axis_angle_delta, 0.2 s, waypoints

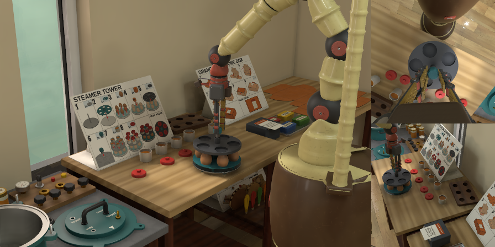R 422 -107 159, 0 0 -100, 3 100 0, 30. Base. Camera 75 1824 928, 22 -91 -36, -97 -24 0

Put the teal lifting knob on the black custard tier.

position: 0.0 0.0 0.0; gripper: 4.0
base: 0.0 0.0 0.0
